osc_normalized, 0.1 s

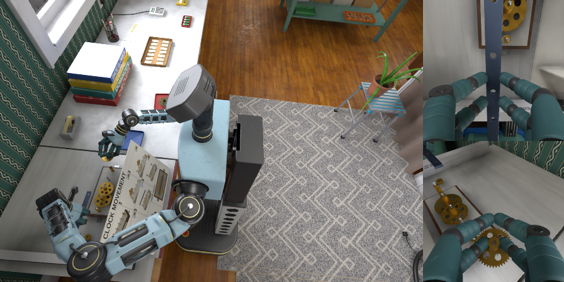R 545 -70 136, 51 63 -58, 78 -63 0, 0, tips 18 -5 131, 19 8 131, -19 14 131, -19 -14 131. L 546 232 146, 0 -1 -100, -100 -1 0, 12, tips 19 14 131, 19 -15 130, -19 -14 131, -19 14 130. Base. Camera 59 430 1166, -1 -53 -85, -99 -9 7

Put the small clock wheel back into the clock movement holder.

[-0.025, 0.119, 0.000, -0.003, 0.001, 0.107, 0.99, 0.000, 0.000, 0.000, 0.000, 0.000, 0.000, 0.000, 0.000, 0.000, 0.000, 0.000, 0.000, 0.000, 0.000, 0.000, 0.000, 0.000, 0.000, 0.99, 0.000, 0.000, 0.000, 0.000, 0.000, 0.000, 0.000, 0.000, 0.000, 0.000, 0.000, 0.000, 0.000, 0.000, 0.000]
